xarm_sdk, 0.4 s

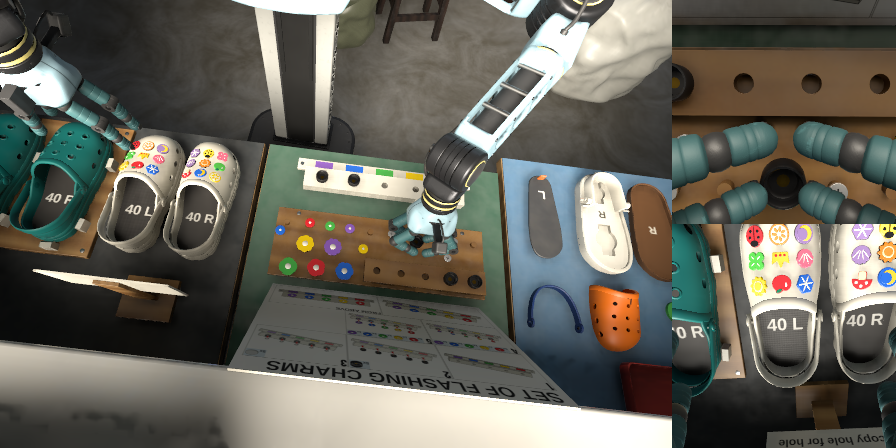R 465 -210 240, 0 0 -100, 0 100 0, 112, tips 19 -66 131, 19 66 131, -19 66 131, -19 -66 131. L 514 358 63, 34 3 -94, 5 -100 -1, 6, tips 19 12 107, 19 -11 107, -19 -16 109, -19 16 109. Base. Camera 735 189 710, -36 0 -93, -15 99 6
right.set_servo_cartesian([465.1, -210.5, 239.7, -180.0, -0.2, 180.0])
right.set_gripper_position(850)
right.move_thumb(18.6, -65.9, 131.2)
right.move_index(18.6, 65.7, 131.2)
right.move_middle(-18.6, 65.7, 131.2)
right.move_ring(-18.6, -65.7, 131.2)
left.set_servo_cartesian([514.2, 357.9, 63.3, -179.3, -20.1, 2.4])
left.set_gripper_position(48)
left.move_thumb(18.6, 11.8, 107.5)
left.move_index(18.6, -10.7, 106.7)
left.move_middle(-18.6, -16.2, 109.2)
left.move_ring(-18.6, 15.6, 109.4)
base.move(0.0, 0.0, 0.0)

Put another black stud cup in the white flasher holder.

right.set_servo_cartesian([465.1, -210.4, 239.7, -180.0, -0.1, 180.0])
left.set_servo_cartesian([439.1, 316.0, 62.2, -179.5, -19.6, 2.5])
left.set_gripper_position(46)
left.move_thumb(18.6, 11.7, 107.5)
left.move_index(18.6, -9.8, 106.7)
left.move_middle(-18.6, -11.4, 107.0)
left.move_ring(-18.6, 10.8, 106.8)
base.move(0.0, -0.1, 0.0)
